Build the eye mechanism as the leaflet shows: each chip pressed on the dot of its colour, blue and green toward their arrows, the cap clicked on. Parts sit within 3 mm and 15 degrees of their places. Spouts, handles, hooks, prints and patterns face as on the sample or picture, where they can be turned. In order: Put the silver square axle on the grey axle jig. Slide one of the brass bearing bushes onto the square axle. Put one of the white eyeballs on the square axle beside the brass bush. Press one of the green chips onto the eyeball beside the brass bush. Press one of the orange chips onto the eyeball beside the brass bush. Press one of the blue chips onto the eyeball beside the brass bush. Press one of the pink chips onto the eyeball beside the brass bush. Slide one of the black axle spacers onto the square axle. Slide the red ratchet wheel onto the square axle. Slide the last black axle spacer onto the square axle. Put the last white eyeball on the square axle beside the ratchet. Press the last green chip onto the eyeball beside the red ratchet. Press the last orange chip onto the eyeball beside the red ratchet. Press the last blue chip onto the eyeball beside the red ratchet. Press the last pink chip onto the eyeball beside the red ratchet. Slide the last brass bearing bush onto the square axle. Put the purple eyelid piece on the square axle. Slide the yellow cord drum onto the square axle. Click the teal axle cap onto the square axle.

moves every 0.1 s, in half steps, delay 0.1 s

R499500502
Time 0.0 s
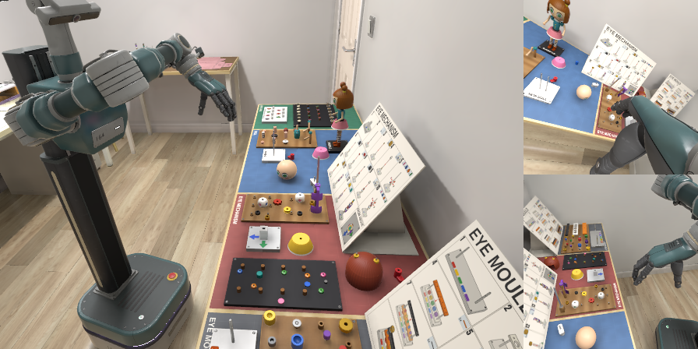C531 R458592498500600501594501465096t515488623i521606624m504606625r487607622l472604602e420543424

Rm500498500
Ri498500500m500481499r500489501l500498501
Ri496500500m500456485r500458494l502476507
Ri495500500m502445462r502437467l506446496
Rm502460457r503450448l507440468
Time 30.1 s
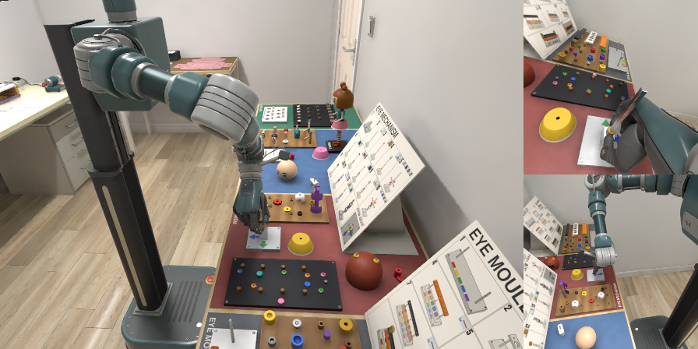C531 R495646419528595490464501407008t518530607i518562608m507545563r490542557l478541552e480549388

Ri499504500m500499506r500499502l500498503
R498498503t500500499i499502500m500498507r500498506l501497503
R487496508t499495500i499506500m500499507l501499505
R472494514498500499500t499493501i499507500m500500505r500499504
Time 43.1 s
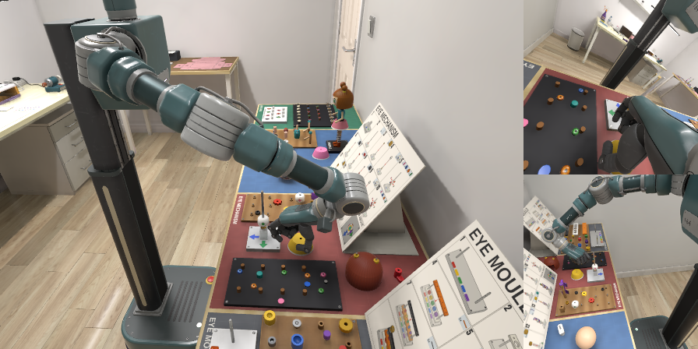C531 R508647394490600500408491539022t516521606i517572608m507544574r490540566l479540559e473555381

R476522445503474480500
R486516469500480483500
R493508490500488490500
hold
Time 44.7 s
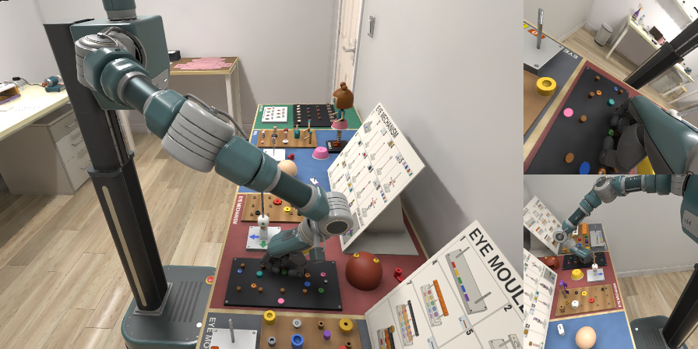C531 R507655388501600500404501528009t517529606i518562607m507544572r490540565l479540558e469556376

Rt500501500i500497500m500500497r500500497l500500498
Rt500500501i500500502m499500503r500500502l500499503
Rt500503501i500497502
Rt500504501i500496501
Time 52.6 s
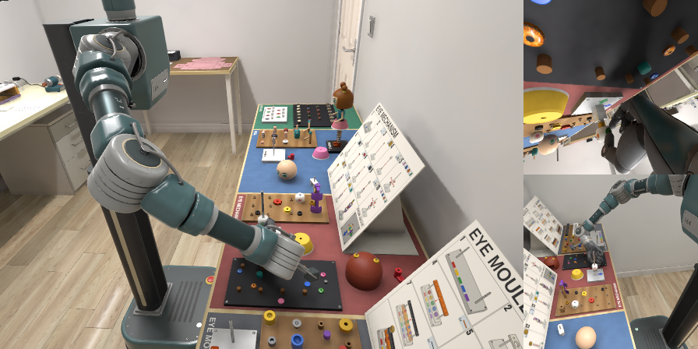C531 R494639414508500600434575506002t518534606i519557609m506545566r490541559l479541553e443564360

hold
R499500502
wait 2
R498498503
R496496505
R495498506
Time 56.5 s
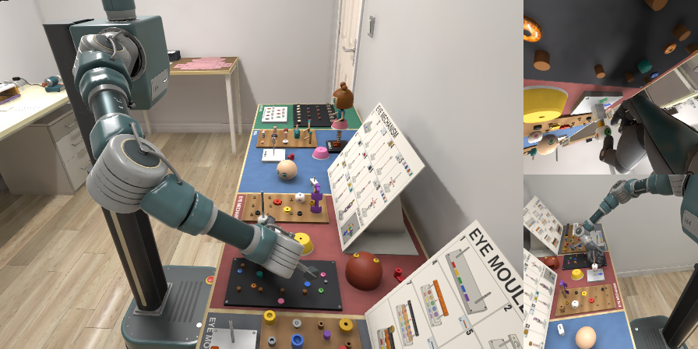C531 R494638414508501600433574504009t518530606i518564608m506543572r490541562l478539556e443563360

R503496480478504503500m500500502r500500502l500500502
R509496482468504506500r500500502
R516498482464504508500r500500502l501500502
R518500479462504507500r500500502
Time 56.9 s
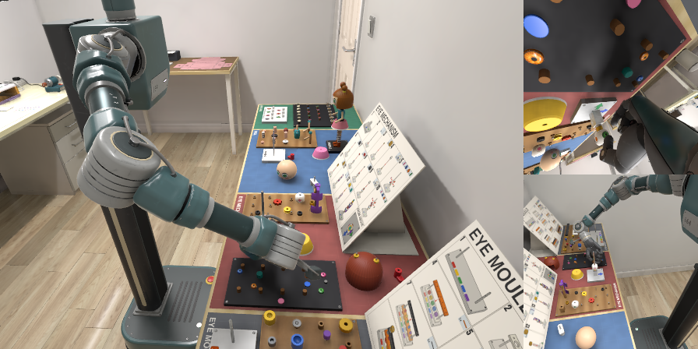C531 R496639409510521597431572491009t518530607i518564608m506543574r490541564l478539558e442558358

R521502478462504507500r500499501
R524502478462504507500r500499501
R526504479462504507500e528480509
R527506478462504507500
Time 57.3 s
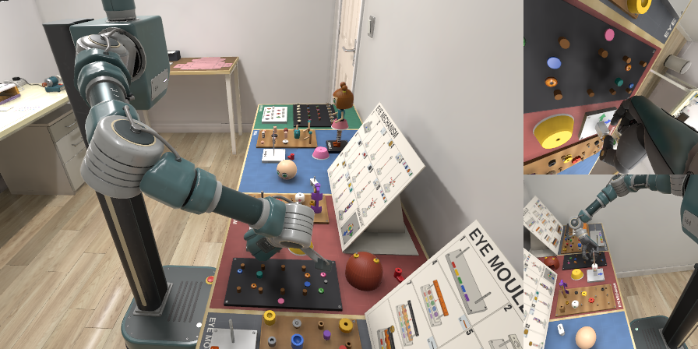C531 R501641404511547588427564475009t518530607i518564608m506543574r490540566l479540559e446554358

R528506476462504507500
R526506475462506507500
R526508475462504507500
R527508478462504507500
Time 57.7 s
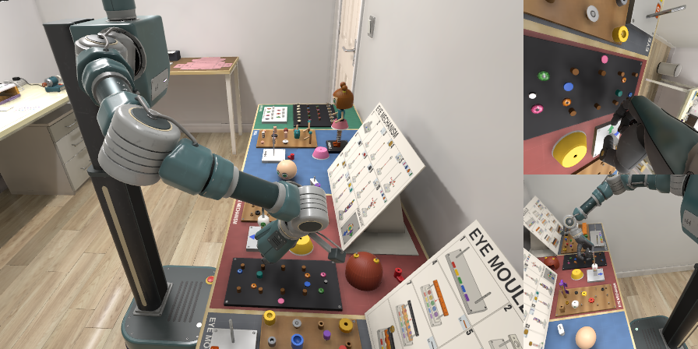C531 R508644397510571569423550461009t518530607i518564608m506543574r490540566l479540559e452551361

R528508479462504507500
R527508478462504507500
R526508479462504507500
R526508479462504507500
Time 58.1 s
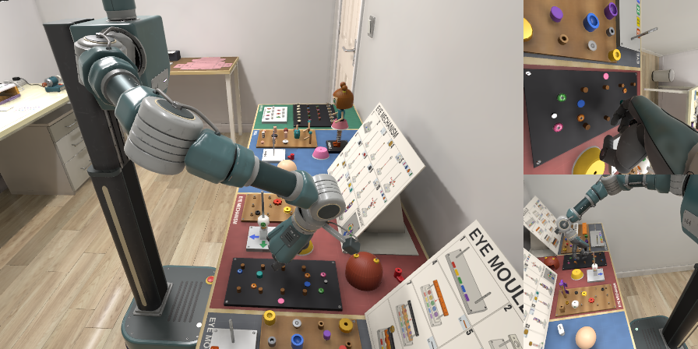C531 R514646391508587548419534452009t518530607i518564608m506543574r490540566l479540559e461550367

R524508481462504507500
R522508484462504507500
R521508486462502507500e547502548
R517508490462502507500
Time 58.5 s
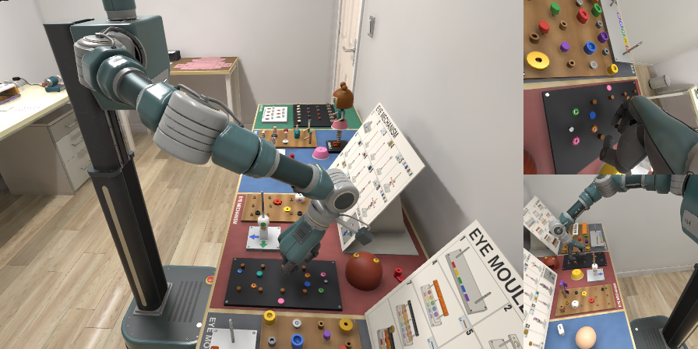C531 R518648387505596526417518447009t518530607i518564608m506543574r490540566l479540559e470551375

R515506494462504507500
R508506499468504506500
R503506502475502504500
R500502503484500501500
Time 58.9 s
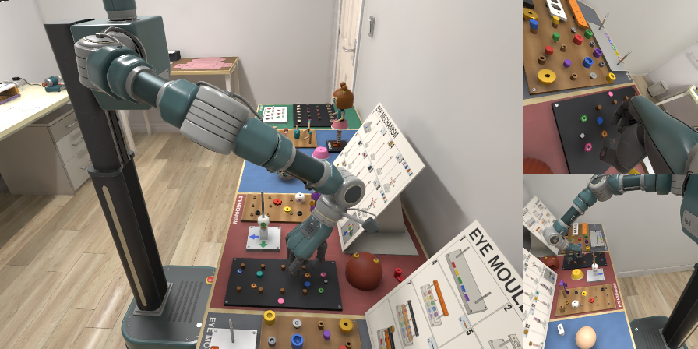C531 R521650385501600504415503447009t518530607i518564608m506543574r490540566l479540559e477553384

hold
R497498500499500502500
hold
hold
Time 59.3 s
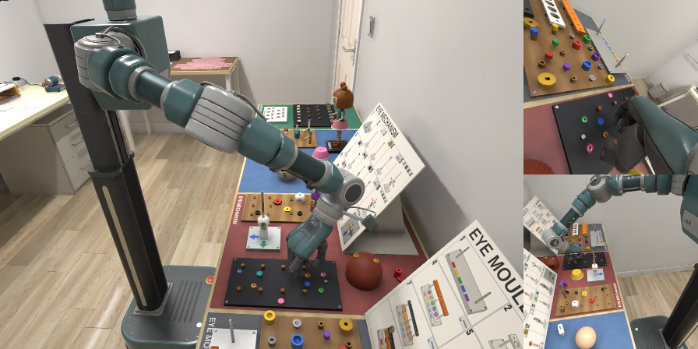C531 R521650385500600501415500447009t518530607i518564608m506543574r490540566l479540559e477553385

R498500503
R498506503
R498514503
R498518503
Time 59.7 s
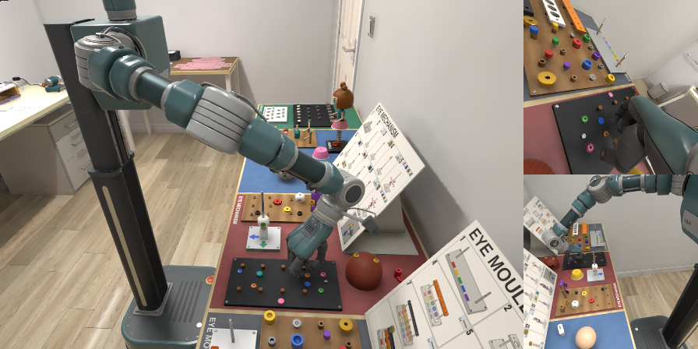C531 R520652385500600501415500447009t518530607i518564608m506543574r490540566l479540559e478554386

R498518503
R499514502
R496508502
R497502500
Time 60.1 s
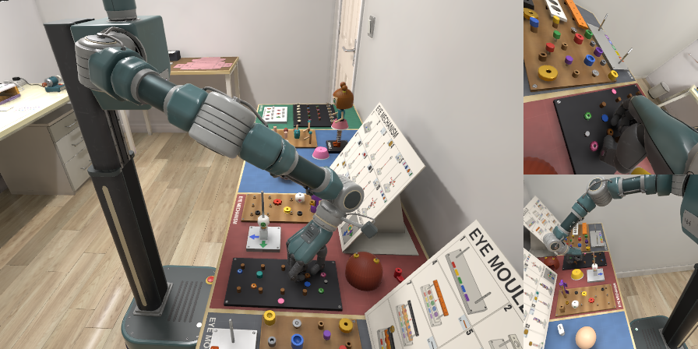C531 R520655385500600501415500447009t518530607i518564608m506543574r490540566l479540559e478557387

R497500500
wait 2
Rt500503500i500497500
Rt500505500i501495501
R499496502i501495500
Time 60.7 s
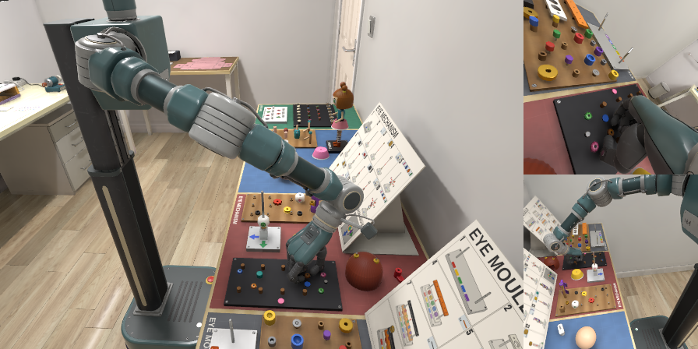C531 R520655385500600501415500447007t518531607i518563608m506543574r490540566l479540559e478557387

Ri501495500
Ri501495500
Rt500499500i500499500
Rt500500498i500498498m500500499r500500499
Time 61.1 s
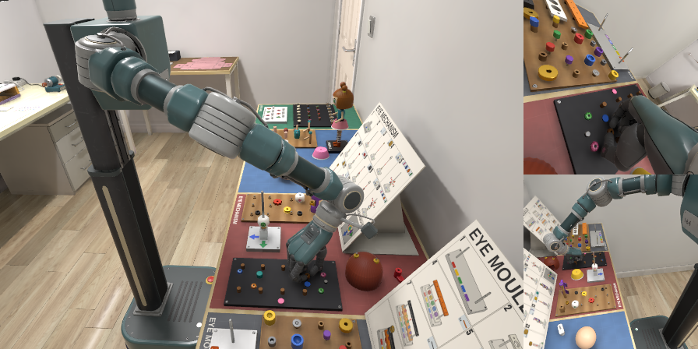C531 R521655385500600501415500447002t518534607i519558609m506543574r490540566l479540559e478556387

Rt500501498m500500497r500500497l500500498
Rt500503498i500496498
Rt500503499i500496499m500500497r500500497l500500497
Rm500500497r500500497
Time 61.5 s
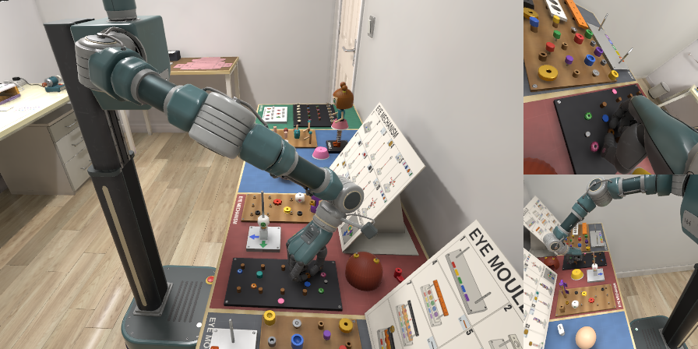C531 R521655385500600501415500447002t518533606i518558608m506544571r490540563l478540557e478556387

Rm500500497l501501498
Rm500500497r500501498l501501498
hold
R498490503503494500500
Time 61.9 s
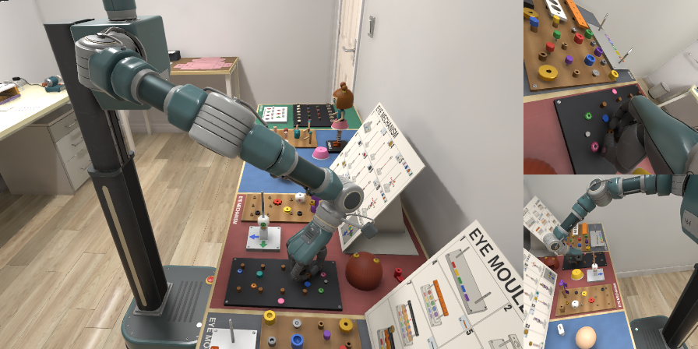C531 R521655385500600501415500447002t518533607i518557608m506544568r490541560l479541554e478556387

R496482502509488502500
R493478502514480505500
R491480506517474508500
R487480510520470510500
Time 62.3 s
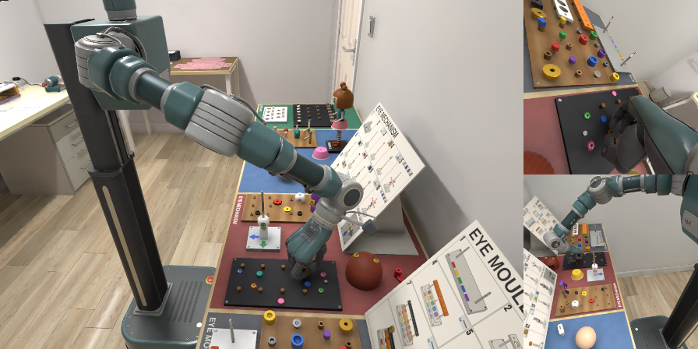C531 R520651385496600509423503436002t518533607i518557608m506544567r490541560l479541554e476553384

R482482514522470511500
R478484519520470513500
R477484520519470514500
R475486524518472516500
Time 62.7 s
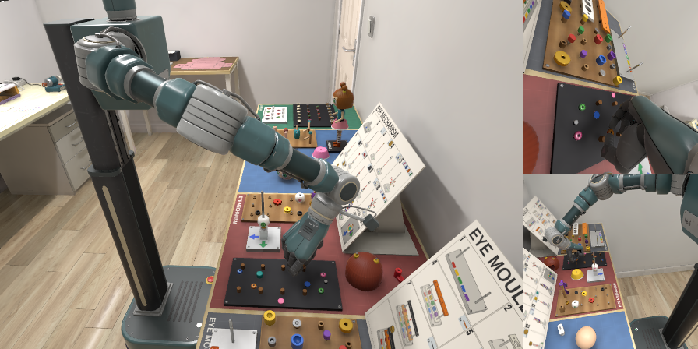C531 R515648389484596522439507421002t518533607i518557608m506544567r490541560l479541554e474550380

R476486525518472516500
R477488528520472517500
R478488529520472517500
R479488532518474519500
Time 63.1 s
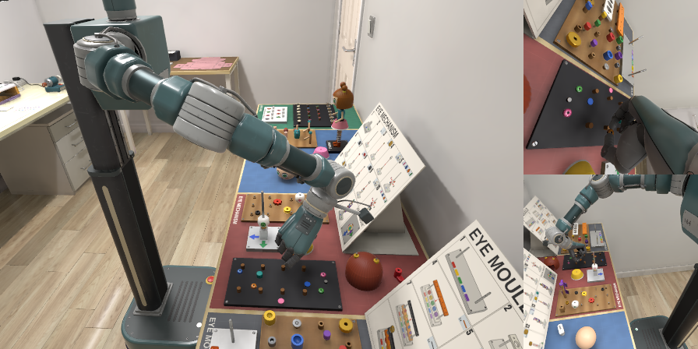C531 R510646394467590530454512412002t518533607i518557608m506544567r490541560l479541554e474549380

R482488531518474519500
R484490531520474520500
R484490531520474520500
R488490533519476522500
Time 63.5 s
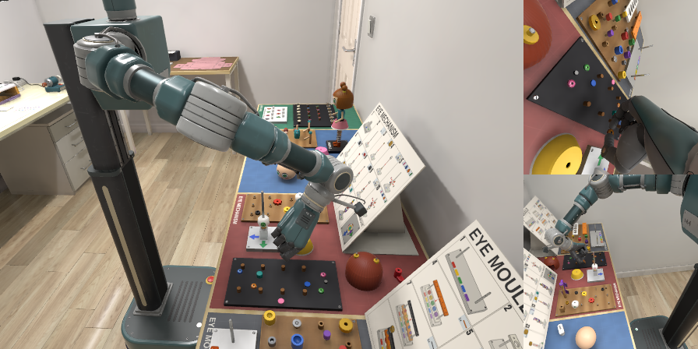C531 R506643401449579533470520407002t518533607i518557608m506544567r490541560l479541554e476550382

R489492534520476523500
R491492536520478523500
R492494534520478523500
R495494534520478523500
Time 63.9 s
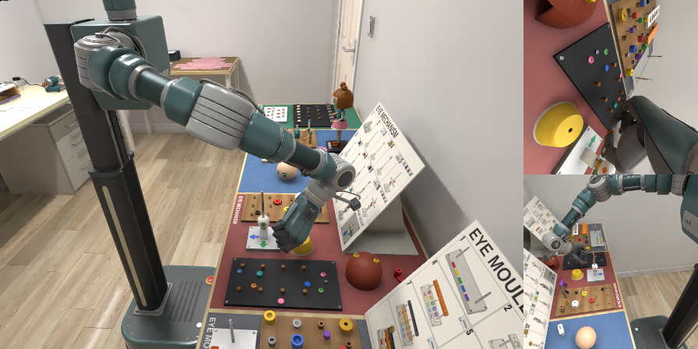C531 R504641407434566534480528406002t518533607i518557608m506544567r490541560l479541554e479553388

R495494534522478521500
R496496532522478521500
R496496529520480523500
R496498529522480524500
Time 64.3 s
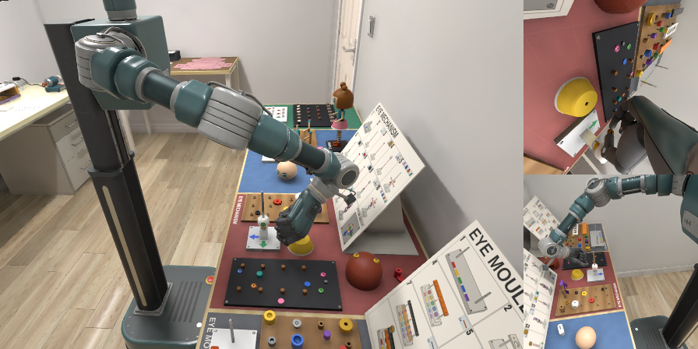C531 R503640414417547531490541410002t518533607i518557608m506544567r490541560l479541554e482557395

R495498526522482524500
R496500522522482524500
R494502518522482521500
R493502512518486519500
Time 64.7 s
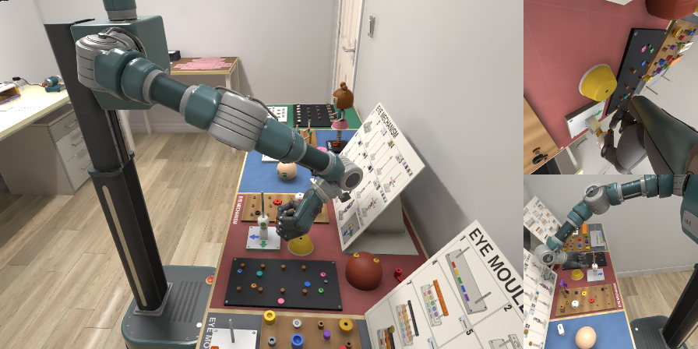C531 R502639418408529526493553415002t518533607i518557608m506544567r490541560l479541554e484563403

R494500505512490514500
R496500502507494508500
hold
hold
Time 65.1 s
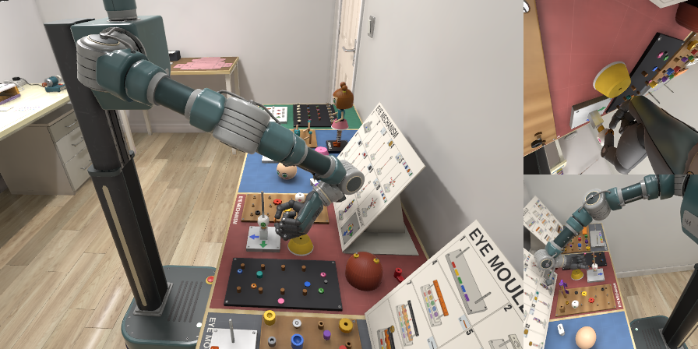C531 R501639418404519521494559420002t518533607i518557608m506544567r490541560l479541554e485565407

hold
R490496503t499505498i501494497m500501499r500501499l500500499
R483496502t500506497i502493496m500501498r500501498l500501498
R480496503t500507497m500500497r500501497
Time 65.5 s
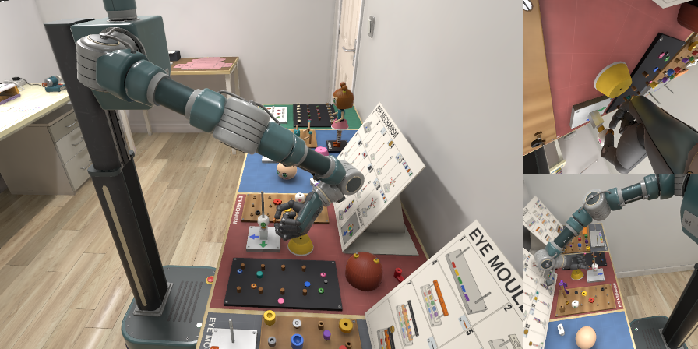C531 R500639418404519521494559419003t517533607i518557608m506544566r490541559l479541554e484564405

R483498502i501493496m500500497l500501498
R488498503r499501498
R490498503
R492498501
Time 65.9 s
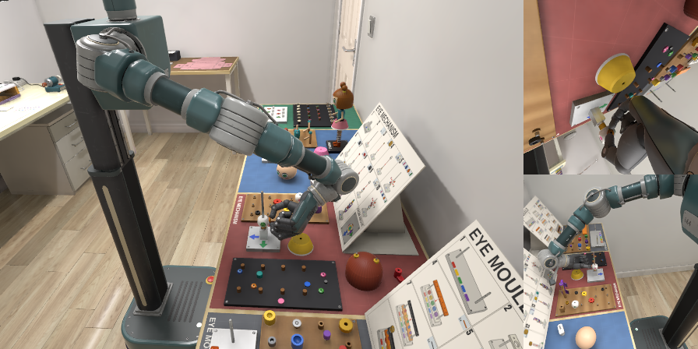C531 R497639419404520521494559419003t517533607i518557608m507544563r490542557l478542551e484563402

R490500503
R489500502
R489498502
R489498502
